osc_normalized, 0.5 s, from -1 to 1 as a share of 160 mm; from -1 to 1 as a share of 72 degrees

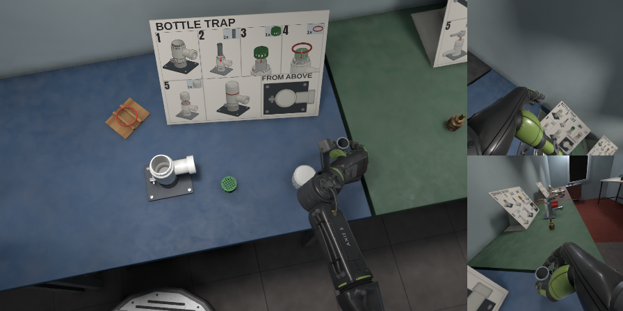R 608 -505 92, 73 9 -68, 13 -99 1, 15, tips 15 25 124, 15 67 125, 6 44 69, -10 40 61, -21 40 55. L 416 172 424, 53 -83 -18, -79 -56 24, 96, tips 15 12 123, 21 -106 124, 4 -106 125, -13 -107 122, -28 -104 102. Base. Camera 206 -273 1096, 33 4 -94, 8 -100 -1

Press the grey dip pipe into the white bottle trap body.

[-0.011, 0.021, 0.214, 0.000, 0.001, 0.013, 1.00, 0.000, 0.000, 0.000, 0.000, 0.000, 0.000, 0.001, 0.001, -0.020, 0.001, 0.006, -0.013, -0.002, 0.002, -0.007, 0.000, 0.000, 0.000, 0.000, 0.000, 0.000, -1.00, 0.000, 0.000, 0.000, 0.000, 0.000, 0.000, 0.000, 0.000, 0.000, 0.000, 0.000, 0.000, 0.000, 0.000, 0.000, 0.000, 0.000, 0.000]
